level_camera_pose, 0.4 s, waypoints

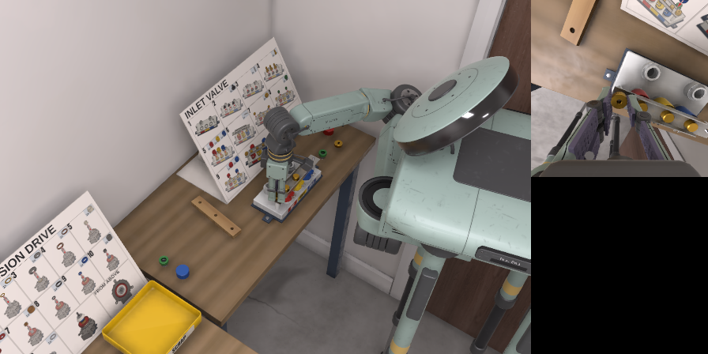R 56 1318 1121, 0 100 0, 22 0 98, 22. Base. Camera 2178, 1 75 66, 100 -2 0
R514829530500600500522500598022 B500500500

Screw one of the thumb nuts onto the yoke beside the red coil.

R514829530500600500594500534010
